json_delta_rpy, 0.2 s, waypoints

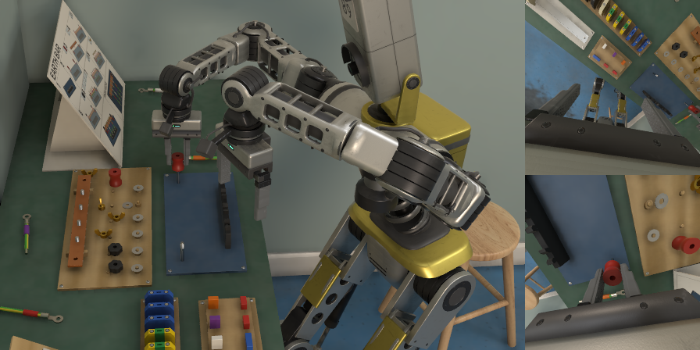R 290 -414 71, 1 1 -100, 87 -50 0, 29. L 401 46 311, 0 0 -100, 0 -100 0, 110. Base. Camera 999 986 1152, -46 -67 -58, -84 54 4

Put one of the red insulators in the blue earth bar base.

{"right": {"position": {"x": 0.0, "y": 0.0, "z": -6.2}, "grip": 0.21}, "left": {"position": {"x": -0.2, "y": 0.0, "z": -0.1}}}
